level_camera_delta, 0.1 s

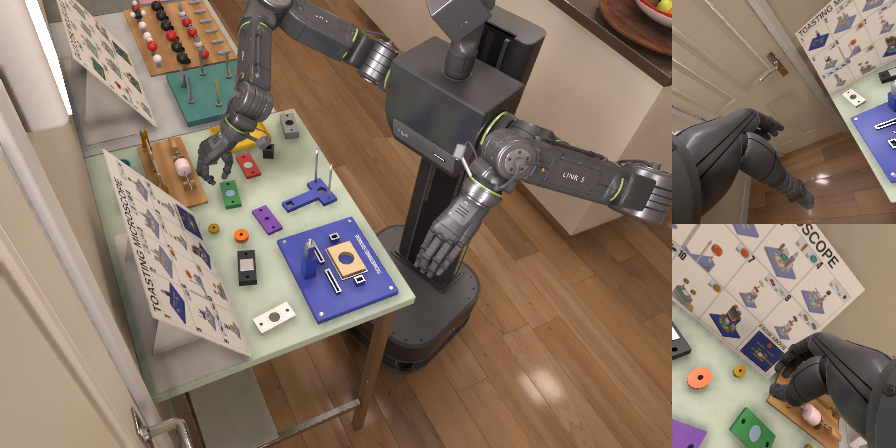R -209 904 889, 0 100 3, -90 1 -43, 15, tips 12 25 104, 20 54 105, 5 53 105, -8 34 55, -18 33 50. L 229 749 586, 0 100 0, 73 0 68, 81, tips 13 10 103, 18 -89 104, 3 -90 105, -11 -90 102, -24 -88 86. Base. Camera 1046, 5 76 64, 100 -6 0

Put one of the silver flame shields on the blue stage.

R432511532499501501501t500500500i500500500m501500500r499500500l500500500 L500500500500500500500 B500500500
